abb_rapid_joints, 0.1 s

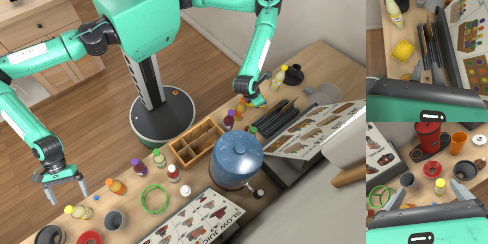R joints 66 100 -78 109 -124 43 54, 519 -668 246, 64 -28 -71, -42 -90 -3, 110. L joints 98 26 -111 89 -109 97 133, 669 218 221, 20 55 -81, 94 -35 0, 22. Torso joints 655. Camera 910 -379 1055, -41 26 -88, 61 79 -5
T_ROB_R: MoveAbsJ [65.5,100.4,-78.3,109.3,-124.1,42.5,53.6], vmax, fine, tool0;
T_ROB_R: g_MoveTo 110.0;
T_ROB_L: MoveAbsJ [98.1,25.6,-111.1,89.4,-108.8,97.2,133.3], vmax, fine, tool0;
T_ROB_L: g_MoveTo 22.0;
Set_torso [654.7];

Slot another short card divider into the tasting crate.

T_ROB_L: MoveAbsJ [96.1,27.8,-111.5,83.8,-108.5,97.6,135.1], vmax, fine, tool0;
